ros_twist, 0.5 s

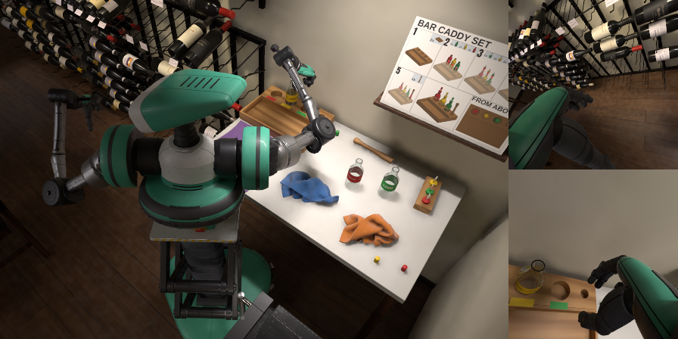R 596 -383 214, 3 -4 -100, 51 -86 5, 46, tips 15 16 124, 23 77 126, 6 77 125, -10 40 66, -21 39 59. L 384 456 202, 0 0 -100, -100 0 0, 96, tips 15 12 123, 21 -106 124, 4 -106 125, -13 -107 122, -28 -104 102. Base. Camera -679 -226 1169, 64 3 -77, 3 -100 -1

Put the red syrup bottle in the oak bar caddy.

right_twist: {linear: {x: -0.192, y: -0.088, z: -0.002}, angular: {x: 0.00, y: -0.01, z: 0.06}}
right_gripper: {position: 0.046}
right_thumb: {thumb_x: 0.000, thumb_y: 0.000, thumb_z: 0.000}
right_index: {index_x: 0.000, index_y: 0.000, index_z: 0.000}
right_middle: {middle_x: 0.000, middle_y: 0.000, middle_z: 0.000}
right_ring: {ring_x: 0.000, ring_y: 0.000, ring_z: 0.000}
right_little: {little_x: 0.000, little_y: 0.000, little_z: 0.000}
left_twist: {linear: {x: 0.000, y: 0.000, z: 0.000}, angular: {x: 0.00, y: 0.00, z: 0.00}}
left_gripper: {position: 0.096}
left_thumb: {thumb_x: 0.000, thumb_y: 0.000, thumb_z: 0.000}
left_index: {index_x: 0.000, index_y: 0.000, index_z: 0.000}
left_middle: {middle_x: 0.000, middle_y: 0.000, middle_z: 0.000}
left_ring: {ring_x: 0.000, ring_y: 0.000, ring_z: 0.000}
left_little: {little_x: 0.000, little_y: 0.000, little_z: 0.000}
cmd_vel: {linear: {x: 0.000, y: 0.000}, angular: {z: 0.000}}
